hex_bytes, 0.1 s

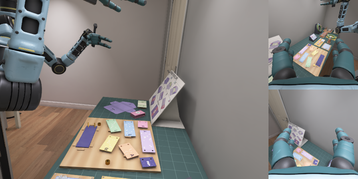R -22 -111 523, 82 22 53, 55 -3 -83, 112, tips 19 -66 131, 19 66 131, -19 66 131, -19 -66 131. L -203 29 997, 48 16 -86, -86 -8 -50, 112, tips 19 66 131, 19 -66 131, -19 -66 131, -19 66 131. Base. Camera 481, 2 29 96, 100 -7 0

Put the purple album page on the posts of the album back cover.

7FE8057FC80080080000080080080080080080080080080080080080080280480580080080000080080080080080080080080080080080080088F75483C
